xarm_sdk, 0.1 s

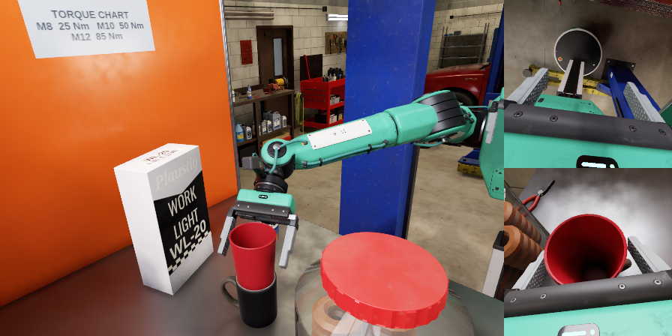R 917 -347 153, 74 32 -59, 39 -92 -1, 110. L 344 -58 267, 0 0 -100, 0 -100 0, 110. Camera 1220 -1 505, -63 -69 -37, -72 69 -7
right.set_servo_cartesian([916.9, -347.2, 152.7, -178.9, -53.5, 22.2])
right.set_gripper_position(850)
left.set_servo_cartesian([343.8, -58.2, 267.1, -179.9, 0.2, 0.1])
left.set_gripper_position(850)

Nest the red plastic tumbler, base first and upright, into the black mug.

right.set_servo_cartesian([904.7, -352.6, 171.2, -178.9, -53.5, 22.3])
left.set_servo_cartesian([343.4, -58.1, 267.1, -180.0, 0.1, 0.0])
